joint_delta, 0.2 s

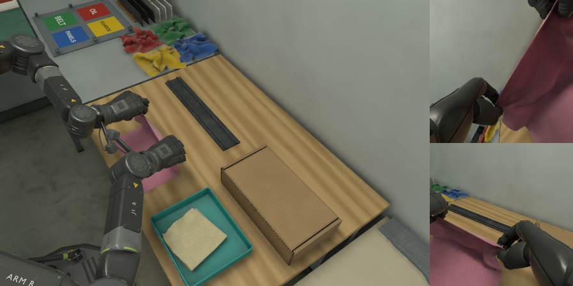R joints 54 43 -74 109 19 -44 83, 513 -66 99, 21 45 -87, 96 6 26, 0, tips 16 47 121, 21 57 125, 4 55 124, -13 52 122, -28 54 110. L joints 66 29 -97 107 -6 -95 76, 521 129 96, 47 43 -77, -88 13 -46, 0, tips 9 -49 120, 18 -53 125, 4 -57 126, -13 -48 122, -27 -51 109. Torso joints 368. Base. Camera 298 -649 841, 36 55 -76, 84 -54 0

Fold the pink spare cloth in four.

R461506510519427507528500t501512495i499488495m500497499l500500500 L481500485508458481525500t510479490i502517492m501511494l500500500 B500500500
